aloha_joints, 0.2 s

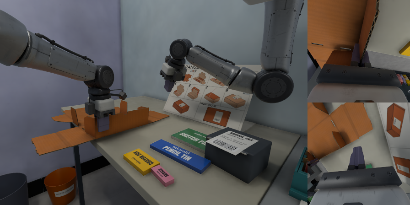R joints -7 6 -20 126 -8 -96 37, 375 -159 164, 40 -5 -92, -29 -95 -8, 0. L joints 46 34 -89 96 49 -70 -21, 409 142 49, 2 -2 -100, -100 0 -2, 3. Torso joints 496. Base. Camera -85 368 260, 70 -67 -23, -69 -72 1
[0.799, 0.594, -1.562, 1.679, 0.853, -1.224, -0.361, 0.03, -0.120, 0.100, -0.345, 2.200, -0.139, -1.683, 0.639, 0.00, 0.496, 0.000, 0.000, 0.000]

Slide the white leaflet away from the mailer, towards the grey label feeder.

[0.801, 0.588, -1.564, 1.672, 0.857, -1.232, -0.363, 0.00, -0.071, 0.086, -0.329, 2.107, -0.187, -1.671, 0.597, 0.00, 0.497, 0.000, 0.000, 0.000]
